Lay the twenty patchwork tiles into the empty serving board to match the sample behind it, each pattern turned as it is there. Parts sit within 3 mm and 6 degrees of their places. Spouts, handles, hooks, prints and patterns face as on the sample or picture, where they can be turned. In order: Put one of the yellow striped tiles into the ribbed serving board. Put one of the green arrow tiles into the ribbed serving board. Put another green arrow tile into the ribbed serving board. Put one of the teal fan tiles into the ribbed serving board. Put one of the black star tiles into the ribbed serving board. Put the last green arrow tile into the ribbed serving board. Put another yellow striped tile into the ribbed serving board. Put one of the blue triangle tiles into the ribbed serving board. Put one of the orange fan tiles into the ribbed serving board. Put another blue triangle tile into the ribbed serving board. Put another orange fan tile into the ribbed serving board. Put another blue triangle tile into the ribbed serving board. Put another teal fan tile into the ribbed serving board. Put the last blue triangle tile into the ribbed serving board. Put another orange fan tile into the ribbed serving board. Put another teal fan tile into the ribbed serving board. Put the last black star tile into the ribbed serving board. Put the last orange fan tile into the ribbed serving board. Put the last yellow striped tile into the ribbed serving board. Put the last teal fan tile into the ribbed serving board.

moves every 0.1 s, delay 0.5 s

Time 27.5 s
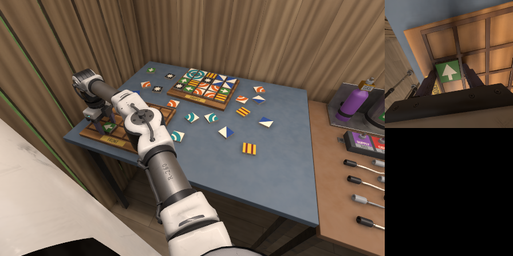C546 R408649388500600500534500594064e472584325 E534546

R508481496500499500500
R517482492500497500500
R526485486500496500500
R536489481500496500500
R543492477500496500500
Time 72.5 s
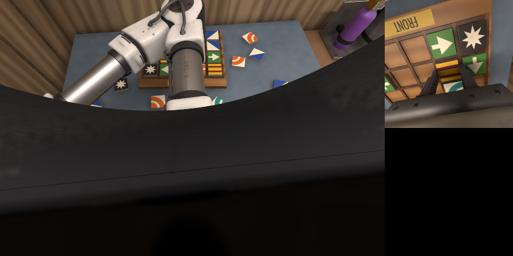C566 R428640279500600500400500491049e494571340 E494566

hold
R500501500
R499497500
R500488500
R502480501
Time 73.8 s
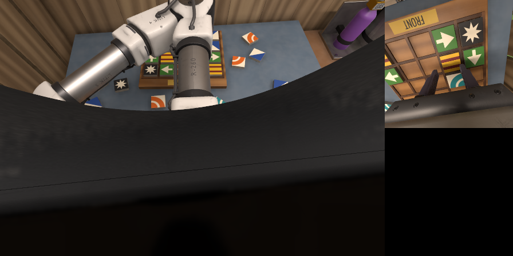C566 R430632282499600500400499493052e499567340 E494566

R543500542500506499500
R543500542501506499500
R544500541501506499500
R545500540500506500500
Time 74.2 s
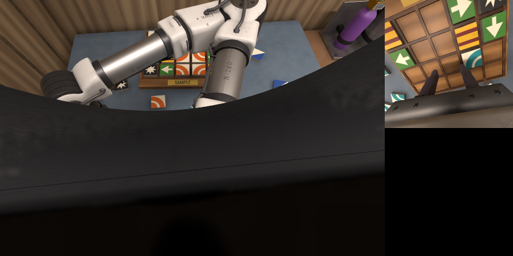C566 R444631297499600500400499501052e523566336 E494566

R545500540500506500500
R545500539500506499500
R545500539500505499500
R545500538500505499500
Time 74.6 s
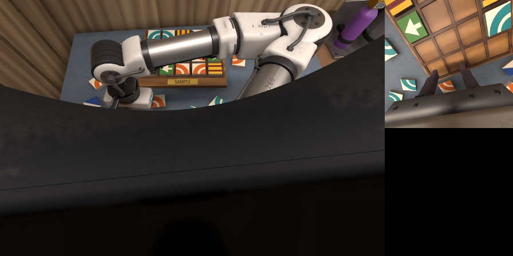C566 R464630316500600500401500510052e554566319 E494566

R546500538501506500500
R546500537501506500500
R546500537500506500500
R546500537500506499500
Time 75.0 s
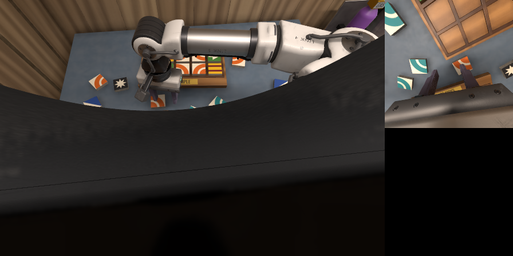C566 R482630331500600499402500518052e568566305 E494566

R547500537500506499500
R547499536501506499500
R547499535501506500500
R548499535501506500500
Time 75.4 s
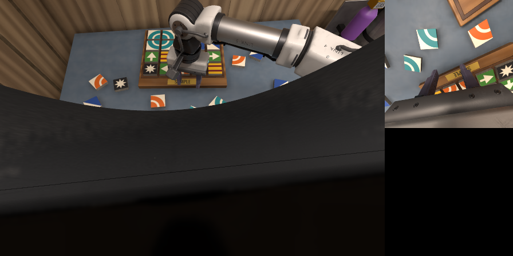C566 R498630345499600500403499525052e573566297 E494566

R549500534500506500500
R548500534500505500500
R548503533500505499500
R548506533501506499500
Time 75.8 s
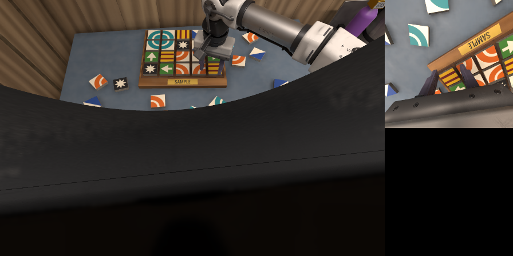C566 R519630361500600500406500534052e577567292 E494566

R547510531501506499500
R544513530501506500500
R538516526500506500500
R531517521500506500500
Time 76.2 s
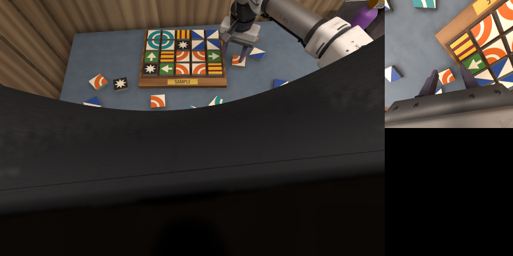C566 R538630375499600499409500541052e576567293 E494566

R521516514500505499500
R513512508501503499500
R506507504
R502503502501501500500
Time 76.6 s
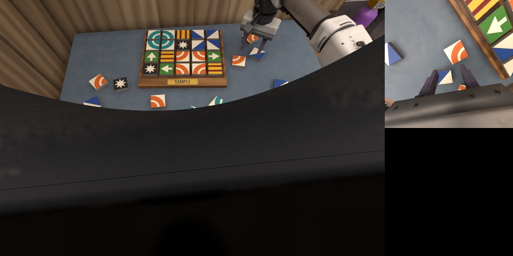C566 R556635387499600500413499549052e573571298 E494566

R499501501
hold
hold
hold
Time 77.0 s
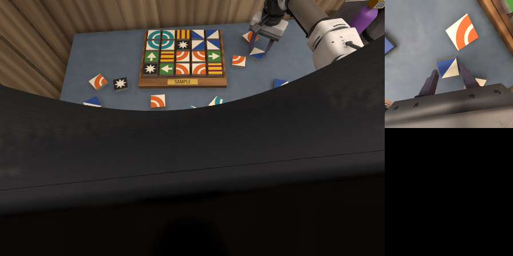C566 R563640391500600500415500553052e571573301 E494566

R500504499500500500512
R500508499
R500510499
R500508499
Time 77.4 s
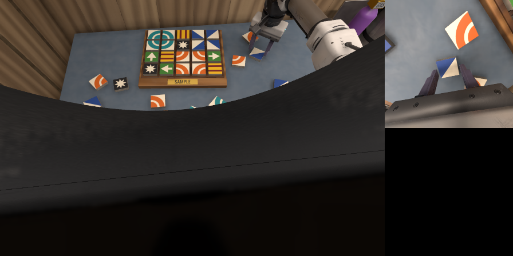C566 R563641391500600500415500553052e571574301 E494566

R500505500
R501502500
hold
hold
hold
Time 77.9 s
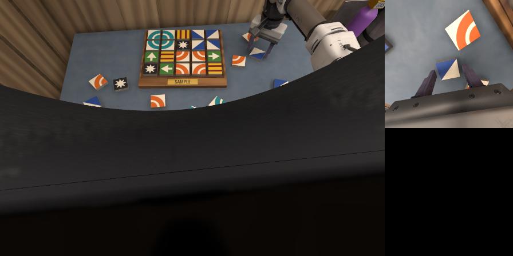C566 R563644391500600500415500553064e571575301 E494566

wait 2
R500500500500500500460
R500500500500500500460
R500500500500500500460
hold
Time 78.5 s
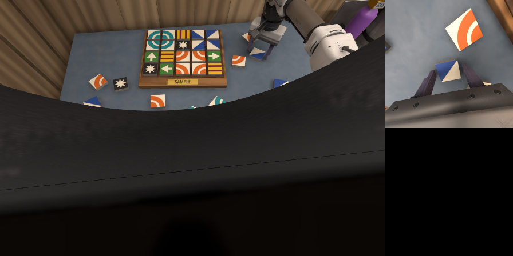C566 R563644391500600500415500553064e571575301 E494566

R500500500500500500460
R500500500500500500460
R500500500500500500490
R500500500500500500490
R500495500500500500490
R500487500
R497479498500501500500
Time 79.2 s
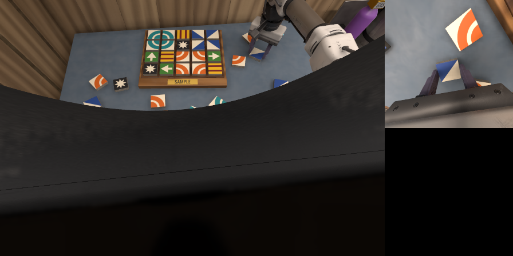C566 R563644391500600500415500553049e571575301 E494566

R491475494500503500500
R482476488500506500500e506489491
R474479481500508500500e508491488
R465485474499509500500e509493485
R458490470499510501500
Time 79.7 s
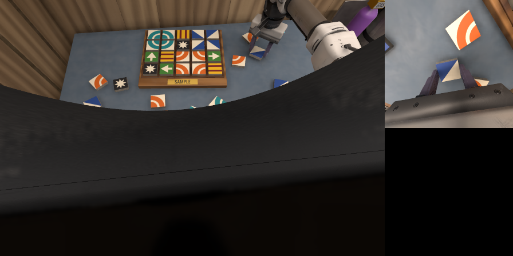C566 R563640390500600500416500554049e572573300 E494566

R454494468500510501500
R453498466500510501500
R453499466500510500500
R452500466499510500500
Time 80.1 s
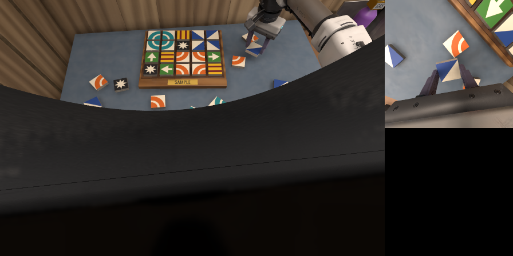C566 R553632383500600500421500562049e575570296 E494566

R452501466499510501500
R452501466499510501500
R453500466500510501500
R452500467500510501500
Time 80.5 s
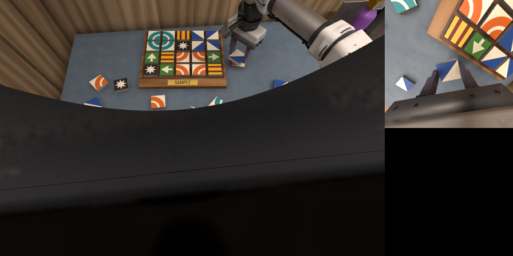C566 R535631370500600501431500572049e577568290 E494566

R452500467500510501500
R452500467500510500500
R453500466500510500500e489501519
R453500466500510501500
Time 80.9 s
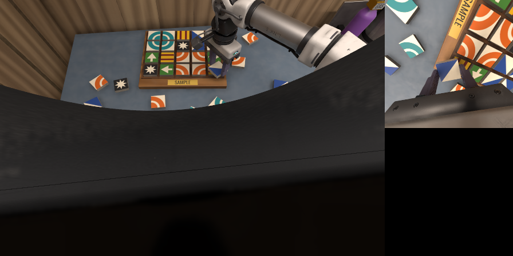C566 R518631358500600500440500580049e577567290 E494566

R452501466499510501500
R452500467499510501500
R452500467500510500500
R453500467500510500500
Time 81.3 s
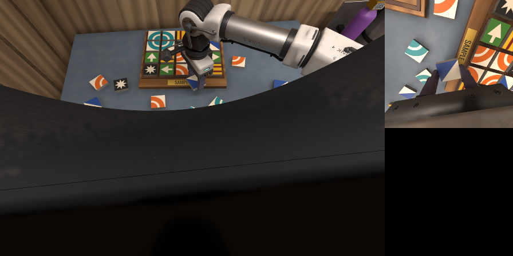C566 R497631343501600501453500589049e574566296 E494566

R454501467500510501500
R457503469500510501500
R462504473500510501500
R469505478499510501500
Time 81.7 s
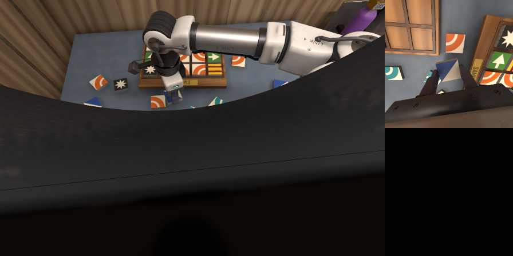C566 R478631329500600500466500594049e565565308 E494566

R478506485499509501500
R487508491500507500500
R493508495500505500500
R497506498
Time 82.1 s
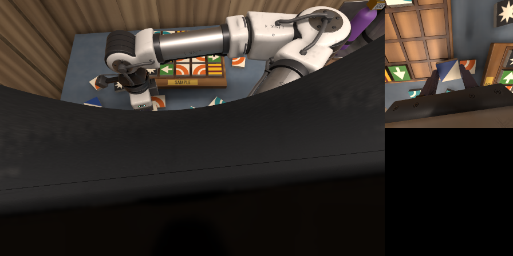C566 R462632318500600500478500597049e554564319 E494566

R500504500
hold
hold
hold
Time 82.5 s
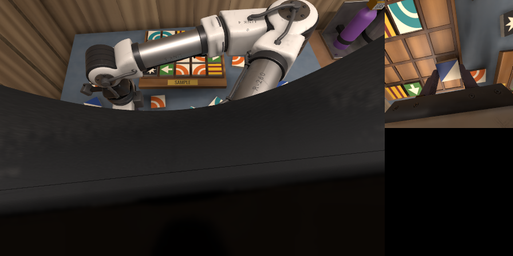C566 R454634312500600500489500599049e544565327 E494566

hold
R500500500
hold
hold
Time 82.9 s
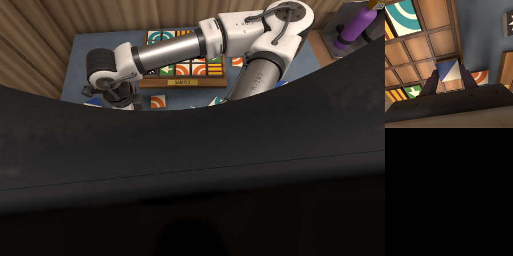C566 R454636312500600500490500600049e543566327 E494566

R499503499
R499506499500501500500
R499509499
R500509500e498507501
R500508500e500508500
R500506500
hold
R500502500
hold
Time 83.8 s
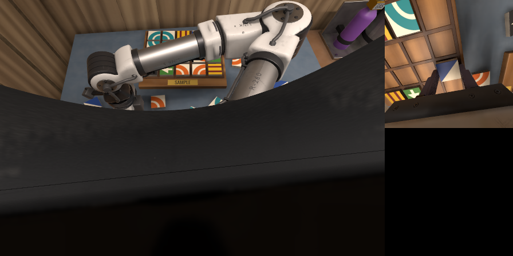C566 R454638312500600500491500600049e542567328 E494566

hold
R500503500500500500515
hold
hold
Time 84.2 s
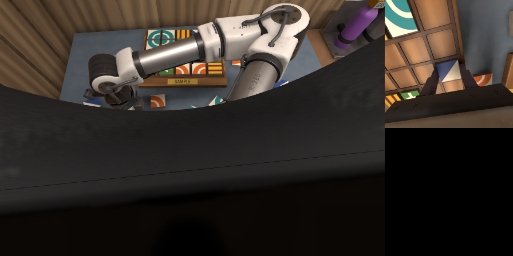C566 R454639312500600500491500600049e542568328 E494566

hold
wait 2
R500497500
R500492500
R503486502500501500500
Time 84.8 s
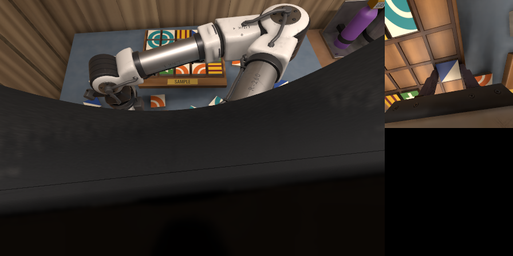C566 R454640312500600500491500600064e542569328 E494566

R508483507500504500500
R515484514500507500500
R523487522500509500500
R531491529500510500500
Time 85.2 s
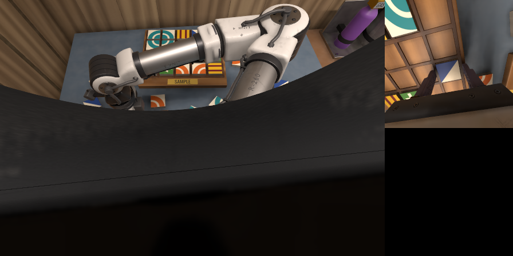C566 R454638312500600500491500600064e542568328 E494566

R537493535500511500500
R541496539500511500500
R542498540501511499500
R542500540500511499500
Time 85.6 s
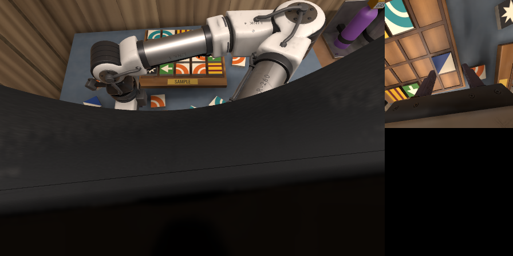C566 R458633316500600500497500600064e546565325 E494566

R541500539500510499500
R541500539500510500500
R541499539501511500500
R541499540501511500500
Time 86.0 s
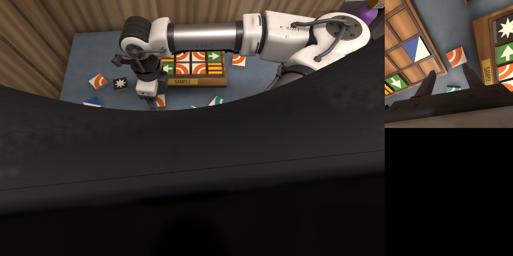C566 R475630332499600500514500599064e562564311 E494566

R541500540501511500500
R541500539500511500500
R541500539500511499500
R541499539500511499500e501504500
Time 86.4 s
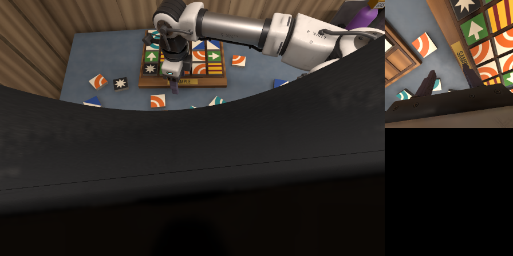C566 R491630348500600500529501596064e569564303 E494566

R541499540501511500500
R541500540501511500500
R541501539501510500500
R540499539500510499500
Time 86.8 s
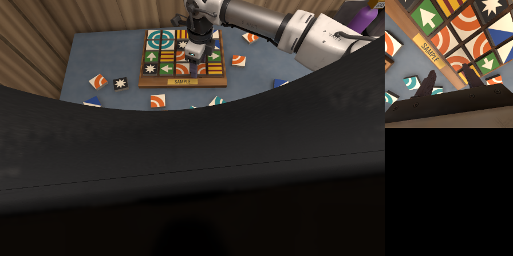C566 R505630362499600499541501591064e571564300 E494566

R541499539500511499500
R540500540501511500500
R541504540501511500500
R539508539501511500500
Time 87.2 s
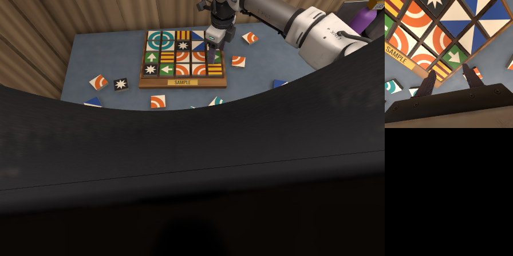C566 R522631378499600500555500584064e571567301 E494566

R538512538501511499500
R534515534501511499500
R529516529501510499500
R521516522500509500500
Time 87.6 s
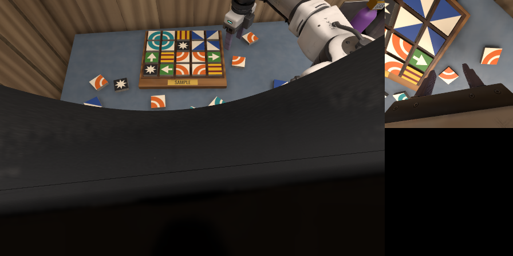C566 R538632394499600500567501575064e567568307 E494566

R513514515500508500500
R506510509501506500500
R502505504501503499500
hold
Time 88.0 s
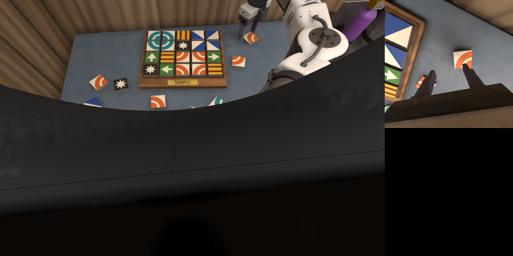C566 R555637409500600500578500562064e555573319 E494566

hold
hold
R500501500
hold
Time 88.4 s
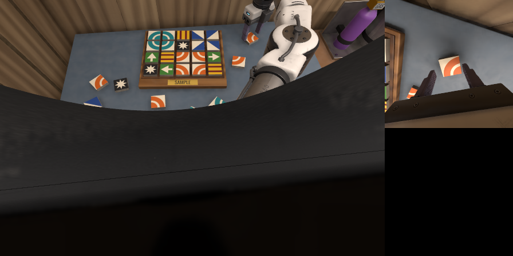C566 R559642413500600500583500555064e549576323 E494566

hold
hold
R501504502
R502508503
R501510503
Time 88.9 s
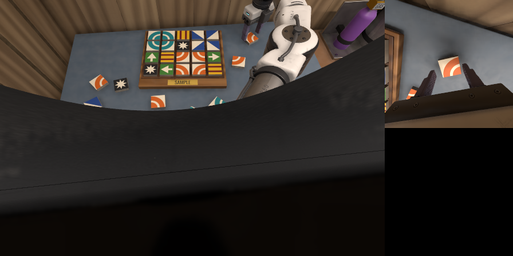C566 R559642413500600500583500555064e549575324 E494566

R501508501
R500505500
hold
hold
hold
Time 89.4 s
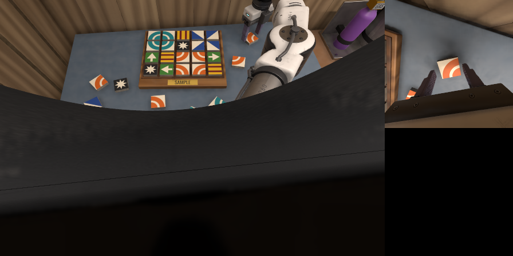C566 R559644414500600500583500555064e547577325 E494566

R500500500500500500460
R500500500500500500460
R500500500500500500460
R500500500500500500460
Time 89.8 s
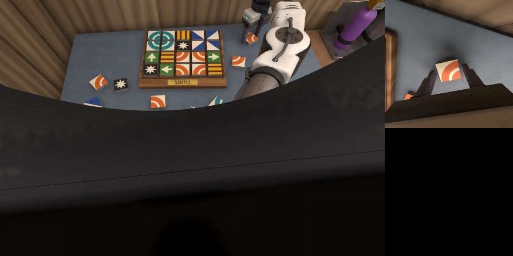C566 R559646414500600500583500555064e547578325 E494566

R500500500500500500490
R500500500500500500490
R500496500500500500490
R500490500
R500481500
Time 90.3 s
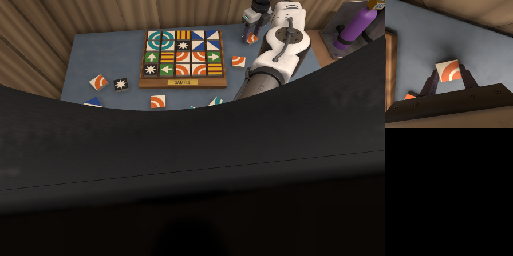C566 R559646414500600500583500555049e547578325 E494566

R500473500
R500470500
R499473500
R499483500
R500492500
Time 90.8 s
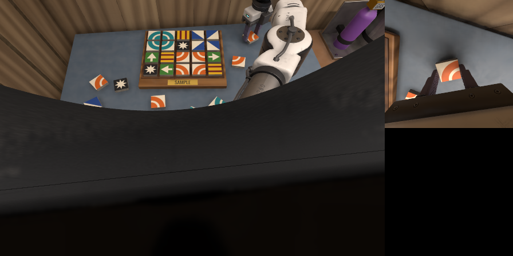C566 R559642414500600500583500555049e547576325 E494566

hold
hold
hold
B497499500
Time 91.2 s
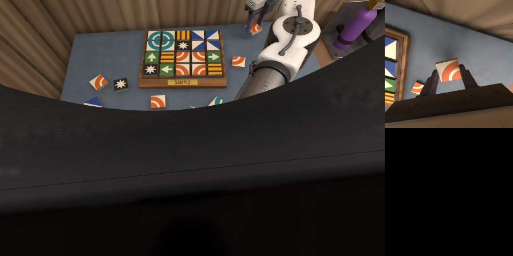C566 R559632414500600500583500555049e548571324 E494566

B486496500
B471491501
B456487501
B446484500
B442482500
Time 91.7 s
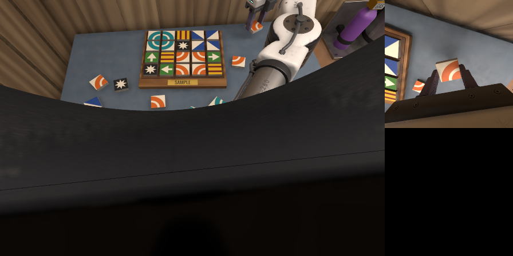C566 R559631414500600500583500555049e548570324 E494566

B445483500
B453485501
B466490500
B483495500
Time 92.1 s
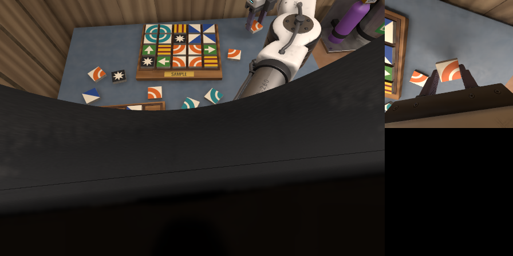C566 R559632414500600500583500555049e548570324 E494566

hold
hold
hold
hold
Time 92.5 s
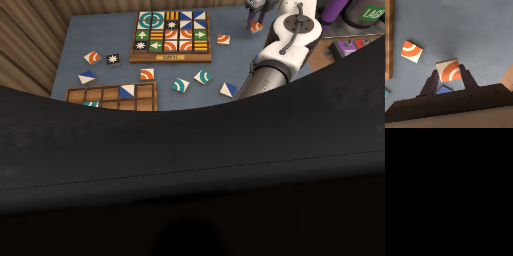C566 R559631414500600501583500555049e548571325 E494566

hold
hold
R495500496500498500500
R489499490500495500500
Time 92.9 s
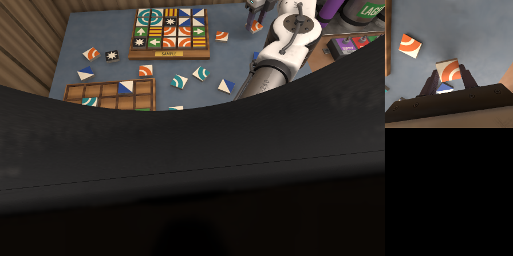C566 R559632414500600500583500555049e548570324 E494566

R480499483500492500500
R472500477500490500500
R463500469500489500500
R457500464499489500500
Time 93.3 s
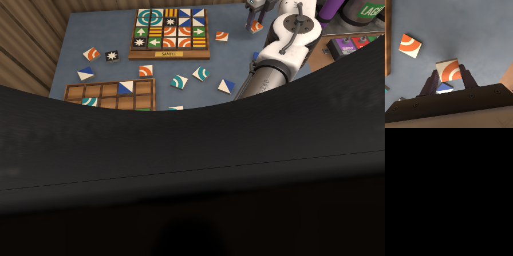C566 R558632414500600500583500556049e549570324 E494566

R453500461499489501500
R452500461499489501500
R453500461499489501500
R453500461499489500500
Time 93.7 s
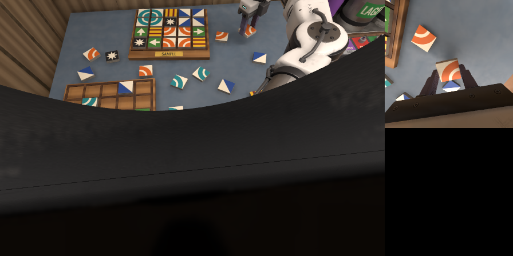C566 R548632405501600501575499566049e559569315 E494566

R453501461499489500500
R452500461500489500500
R452500462500489501500
R452500462499489501500
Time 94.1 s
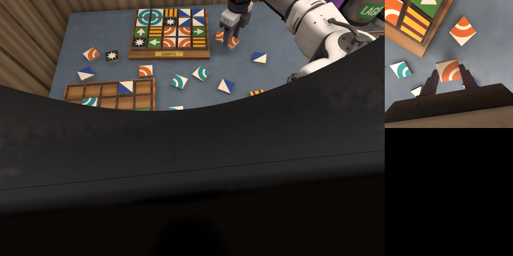C566 R532631391500600501565499576049e565567308 E494566

R453501462499490501500
R453501461499489500500
R453500461500489500500e491501511
R452500461500489500500
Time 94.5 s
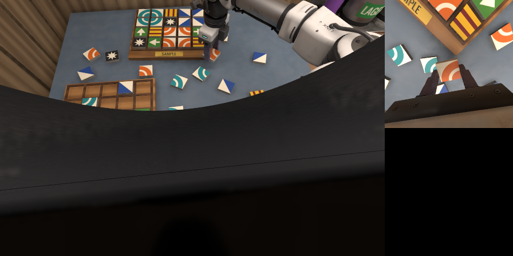C566 R513631375501600501553499585049e568565304 E494566

R453500462500489500500
R453500462499489500500
R453500462499489501500
R453500461499489501500
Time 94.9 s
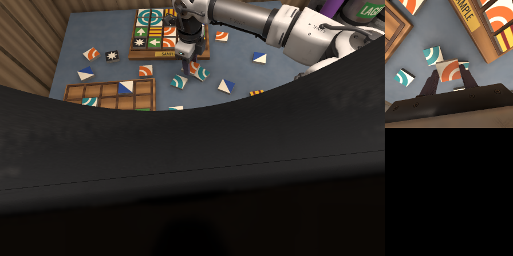C566 R492631358500600501538499593049e566564307 E494566

R453500461500489500500
R453500462500489500500
R455502464500489500500
R459504467499490501500e461506524
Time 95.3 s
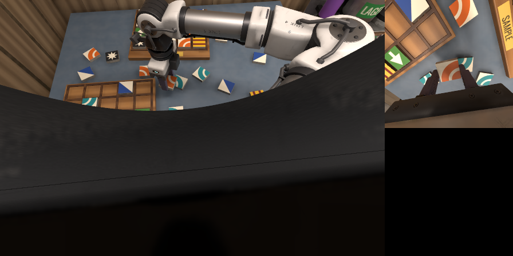C566 R473632342500600500523500597049e559564315 E494566

R467505472500490501500e465508519
R474506478500490500500
R483507486500491500500
R490507492499493500500
